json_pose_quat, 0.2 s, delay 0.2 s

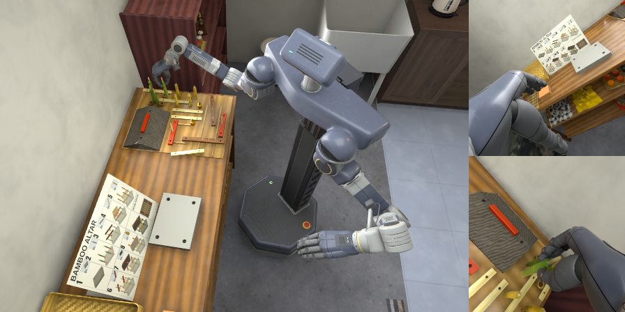R 329 -666 211, 0 0 -100, 91 -41 0, 9, tips 15 35 124, 24 59 126, 6 58 125, -10 41 57, -22 41 52. L 312 408 396, 19 -15 -97, -77 60 -24, 96, tips 15 12 123, 21 -106 124, 4 -106 125, -13 -107 122, -28 -104 102. Base. Camera 683 496 1374, -30 -44 -85, -83 56 0
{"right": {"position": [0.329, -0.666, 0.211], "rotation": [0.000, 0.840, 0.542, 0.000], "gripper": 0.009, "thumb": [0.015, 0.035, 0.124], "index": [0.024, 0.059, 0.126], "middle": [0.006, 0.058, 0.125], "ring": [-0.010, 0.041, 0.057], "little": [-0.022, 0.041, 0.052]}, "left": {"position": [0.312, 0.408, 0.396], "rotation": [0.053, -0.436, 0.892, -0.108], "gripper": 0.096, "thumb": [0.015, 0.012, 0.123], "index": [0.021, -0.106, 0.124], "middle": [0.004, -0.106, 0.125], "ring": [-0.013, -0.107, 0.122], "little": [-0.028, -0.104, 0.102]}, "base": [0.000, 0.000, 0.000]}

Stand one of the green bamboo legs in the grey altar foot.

{"right": {"position": [0.358, -0.569, 0.228], "rotation": [-0.004, 0.833, 0.553, 0.001], "gripper": 0.000, "thumb": [0.016, 0.041, 0.122], "index": [0.023, 0.055, 0.124], "middle": [0.006, 0.054, 0.123], "ring": [-0.011, 0.042, 0.056], "little": [-0.021, 0.041, 0.052]}, "left": {"position": [0.313, 0.408, 0.395], "rotation": [0.052, -0.436, 0.892, -0.109]}}
